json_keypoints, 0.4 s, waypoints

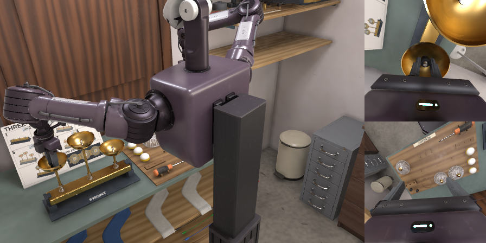R 424 -368 365, -7 -3 -100, 48 88 -6, 110. L 540 332 218, 0 1 -100, -99 -16 0, 24. Base. Camera -525 640 933, 62 -61 -49, -71 -70 -4
{"right": {"points": [432.1, -364.3, 484.2, 393.1, -425.2, 368.5, 455.1, -311.2, 360.6]}, "left": {"points": [540.0, 331.0, 338.0, 518.0, 328.3, 218.1, 561.1, 335.3, 217.9]}, "base": [0.0, 0.0, 0.000]}

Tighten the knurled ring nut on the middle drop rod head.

{"right": {"points": [432.1, -364.4, 484.2, 393.1, -425.3, 368.5, 455.1, -311.3, 360.7]}, "left": {"points": [540.5, 330.7, 337.3, 510.8, 327.6, 217.4, 569.0, 335.5, 217.1]}}
